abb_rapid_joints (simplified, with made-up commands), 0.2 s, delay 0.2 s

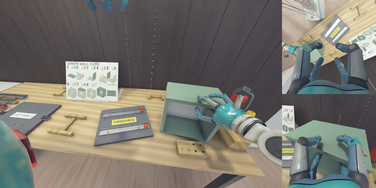R joints 20 7 -33 81 44 -18 106, 534 19 233, 68 69 -23, 39 -62 -68, 56, tips 0 -35 123, 34 0 123, 0 35 124, -35 0 124. L joints 103 85 -80 125 116 -90 12, 341 292 521, -1 0 -100, -66 75 1, 48, tips 0 31 123, 31 0 123, 0 -30 123, -30 0 123. Torso joints 646. Base. Head 36 34. Camera 148 52 478, 67 49 -57, 59 -81 0
T_ROB_R: MoveAbsJ [19.6,6.8,-33.1,80.9,43.9,-18.1,106.4], v10, fine, tool0;
T_ROB_R: g_MoveTo 56.1;
T_ROB_R: Set_thumb [0.0,-34.8,123.3];
T_ROB_R: Set_index [34.5,0.0,123.2];
T_ROB_R: Set_middle [0.0,34.7,123.5];
T_ROB_R: Set_ring [-35.2,0.0,123.6];
T_ROB_L: MoveAbsJ [103.0,85.1,-80.5,125.2,115.8,-89.7,12.0], v10, fine, tool0;
T_ROB_L: g_MoveTo 47.7;
T_ROB_L: Set_thumb [0.0,30.7,122.9];
T_ROB_L: Set_index [30.8,0.0,123.0];
T_ROB_L: Set_middle [0.0,-30.4,123.2];
T_ROB_L: Set_ring [-30.2,0.0,122.6];
Set_torso [646.1];
Set_base [0.0,0.0,0.0];
Set_head [36.1,34.4];

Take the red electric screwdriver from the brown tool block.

T_ROB_R: MoveAbsJ [12.3,11.8,-32.2,92.9,41.9,-21.9,108.7], v300, fine, tool0;
T_ROB_R: Set_thumb [0.0,-34.6,123.3];
T_ROB_R: Set_index [34.8,0.0,123.3];
T_ROB_R: Set_middle [0.0,34.9,123.5];
T_ROB_R: Set_ring [-34.2,0.0,123.6];
T_ROB_L: MoveAbsJ [103.1,85.1,-80.4,125.1,115.9,-89.9,11.9], v10, fine, tool0;
T_ROB_L: g_MoveTo 47.8;
T_ROB_L: Set_thumb [0.0,31.3,122.9];
T_ROB_L: Set_index [30.9,0.0,123.0];
T_ROB_L: Set_middle [0.0,-31.1,123.1];
T_ROB_L: Set_ring [-31.3,0.0,122.7];
Set_torso [645.2];
Set_base [-0.1,0.0,0.0];
